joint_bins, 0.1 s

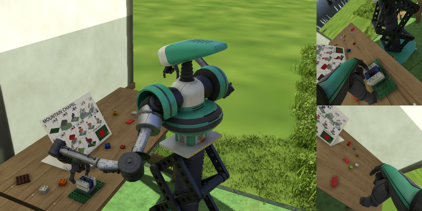R joints 23 60 13 117 75 -94 0, 441 -349 1093, 0 0 -100, 92 39 0, 49, tips 15 3 124, 15 91 125, 7 44 74, -10 40 66, -22 39 59. L joints -40 47 53 102 94 -101 -94, 207 511 876, -6 7 -100, -24 97 8, 44, tips 15 -7 120, 15 -88 122, 6 -43 73, -9 -39 63, -22 -40 57. Torso joints 285. Base. Camera -830 1089 1798, 62 -65 -43, -71 -70 3

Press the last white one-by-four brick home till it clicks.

128 128 128 128 128 128 128 130 128 128 128 128 128 128 128 128 128 128 128 128 128 128 128 128 129 128 126 128 127 128 124 128 128 128 128 127 128 128 128 129 128 128 128 128 128 128 128 128 128 128
